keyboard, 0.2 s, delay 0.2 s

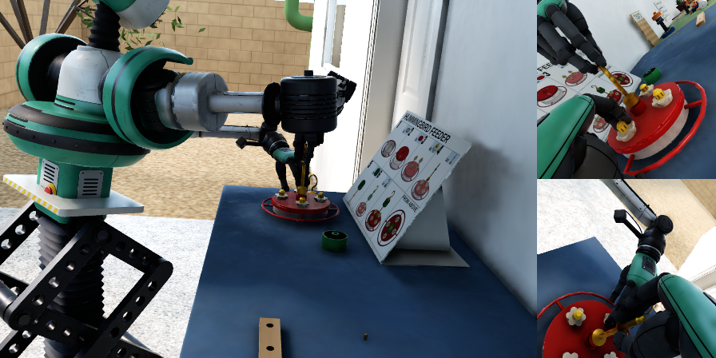R 112 318 1318, -1 100 1, -36 -1 93, 10, tips 14 35 124, 24 59 125, 6 60 124, -10 40 60, -21 39 54. L 98 427 1397, 25 86 -44, -41 51 76, 64, tips 15 -11 124, 24 -89 125, 6 -90 125, -10 -43 56, -22 -42 50. Base. Camera 463, 2 27 96, 100 -7 0

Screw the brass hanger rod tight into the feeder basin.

R> e19 x10 L> x16
